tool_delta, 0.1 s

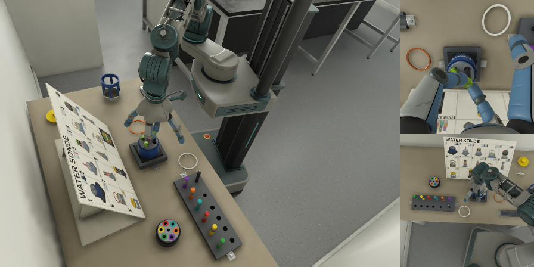R -48 674 556, 0 100 0, -25 0 -97, 8, tips 0 -12 156, 98 0 156, 0 15 156, -98 0 156. Camera 819, 13 76 64, 99 -16 0

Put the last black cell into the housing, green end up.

R501499505500500500492t500517489i501500500m500473482r500500500
